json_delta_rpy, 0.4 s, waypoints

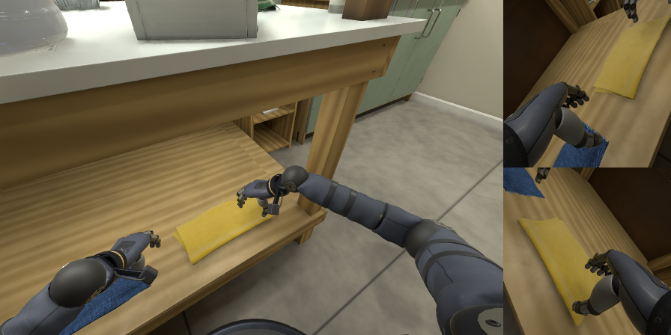R 543 -126 337, 6 5 -100, 64 76 8, 69, tips 15 5 125, 21 89 126, 4 89 125, -13 90 121, -27 90 109. L 438 191 347, 8 0 -100, -97 24 -8, 69, tips 15 -5 125, 21 -89 126, 4 -89 125, -13 -90 122, -27 -90 109. Base. Head -14 42. Camera 131 -20 909, 72 -18 -67, -24 -97 0

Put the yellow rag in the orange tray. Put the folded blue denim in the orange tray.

{"right": {"position": {"x": 12.4, "y": 40.0, "z": -1.9}, "rotation": {"roll": -1.3, "pitch": 1.4, "yaw": 25.7}, "grip": 0.78, "thumb": {"thumb_x": 0.0, "thumb_y": -3.4, "thumb_z": 0.0}, "index": {"index_x": 0.0, "index_y": 1.8, "index_z": 0.0}, "middle": {"middle_x": -0.3, "middle_y": 1.8, "middle_z": 0.0}, "ring": {"ring_x": 0.0, "ring_y": 2.1, "ring_z": 0.0}, "little": {"little_x": -1.0, "little_y": 3.3, "little_z": -1.2}}, "left": {"position": {"x": -10.9, "y": 90.8, "z": -2.5}, "rotation": {"roll": 0.0, "pitch": 2.1, "yaw": -22.8}, "grip": 0.78, "thumb": {"thumb_x": 0.0, "thumb_y": 2.9, "thumb_z": 0.0}, "index": {"index_x": 0.0, "index_y": -1.1, "index_z": 0.0}, "middle": {"middle_x": 0.0, "middle_y": -1.8, "middle_z": 0.0}, "ring": {"ring_x": 0.0, "ring_y": -2.1, "ring_z": 0.0}, "little": {"little_x": -1.0, "little_y": -3.5, "little_z": -1.0}}, "head": {"pan": -0.2, "tilt": 0.1}}
